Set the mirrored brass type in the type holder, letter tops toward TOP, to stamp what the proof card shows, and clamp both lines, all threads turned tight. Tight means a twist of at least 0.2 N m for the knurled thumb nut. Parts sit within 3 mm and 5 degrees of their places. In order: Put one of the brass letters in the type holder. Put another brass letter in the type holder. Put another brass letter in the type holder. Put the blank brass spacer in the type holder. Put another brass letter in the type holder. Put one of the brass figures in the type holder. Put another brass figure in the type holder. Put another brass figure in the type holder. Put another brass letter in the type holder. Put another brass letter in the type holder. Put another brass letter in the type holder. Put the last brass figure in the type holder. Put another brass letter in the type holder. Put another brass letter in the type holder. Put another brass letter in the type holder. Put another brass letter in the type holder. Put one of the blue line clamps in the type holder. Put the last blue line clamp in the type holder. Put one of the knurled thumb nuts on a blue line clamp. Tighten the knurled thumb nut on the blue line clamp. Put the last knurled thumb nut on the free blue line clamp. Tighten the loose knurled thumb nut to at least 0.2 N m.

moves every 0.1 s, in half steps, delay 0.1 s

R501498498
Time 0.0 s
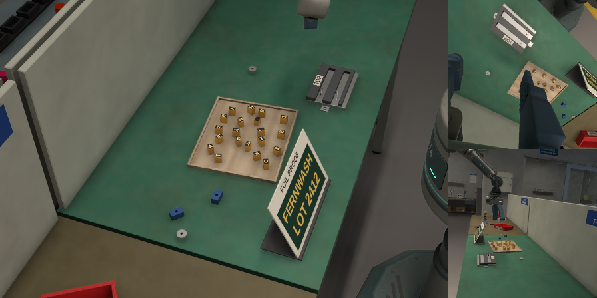C544 R551738605500600501498501400090e616620561

B503504500
B512514500
B523526500
B531535500
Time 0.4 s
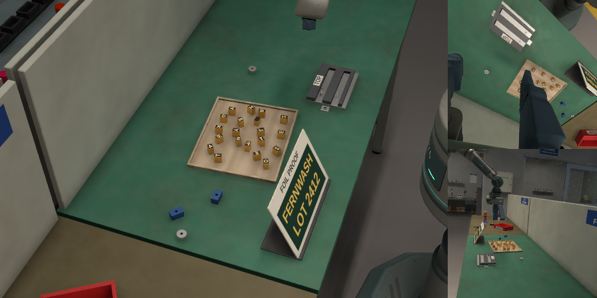C544 R544738598500600500497500400090e611620555

B534538501
B531534501
B522525500
B511512500
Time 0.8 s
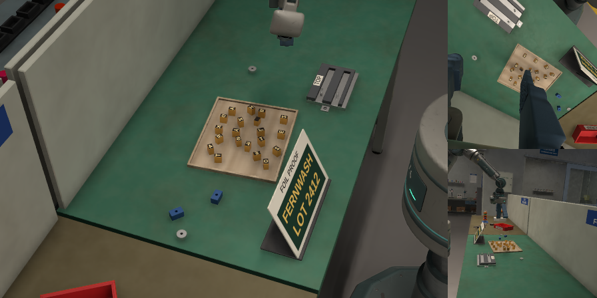C544 R532738585500600501498501400090e598620542

hold
hold
hold
hold
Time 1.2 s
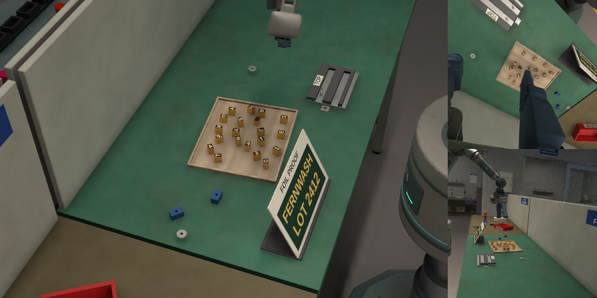C544 R533738586500600500498500400090e598620541

hold
hold
hold
R498496494500510500500
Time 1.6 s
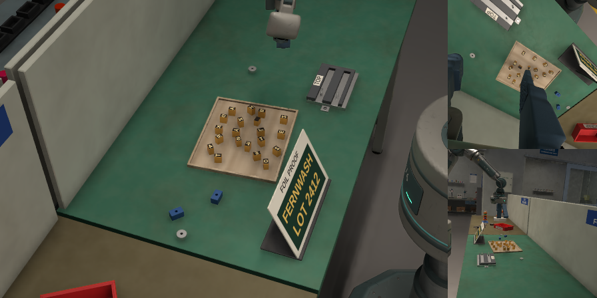C544 R532738586500600501498501400090e597620541

R495496491500524500500
R488494485500542500500
R484492479500558500460
R477492475500572500460
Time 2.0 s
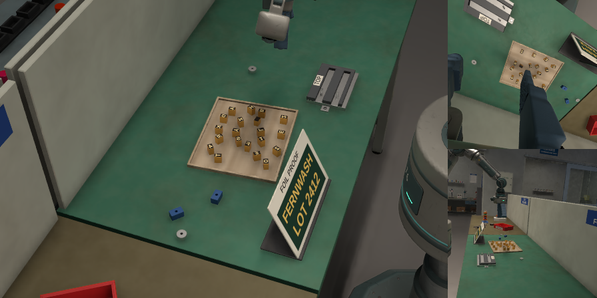C544 R530738583500600500470500405090e596621541

R471492470500578500460
R466492466500580500460
R463494464500580500460
R468496467500576500473
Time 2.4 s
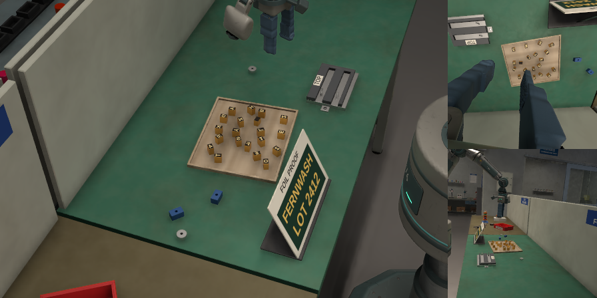C544 R523737577500600500423500436032e593622539

R474500474500568500500
R483502484501550502500
R491504490501534502500
hold
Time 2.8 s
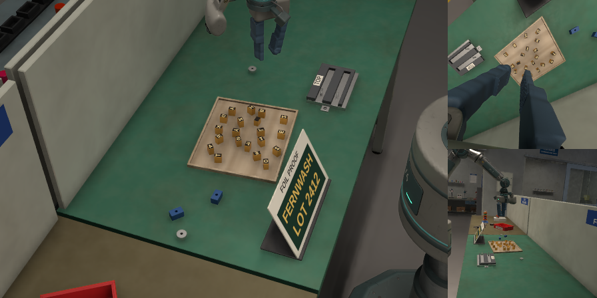C544 R518738573500600500404500472022e590623538

R501498498500506500500
R503496497
hold
hold
hold
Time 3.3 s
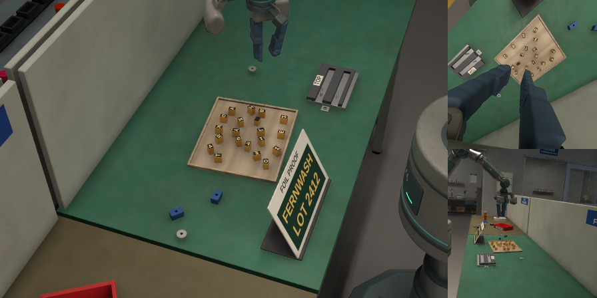C544 R518738573500600500404500472022e590623538

R503496497
hold
R503496497
R503496497
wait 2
R501500498
R501506498e496510501
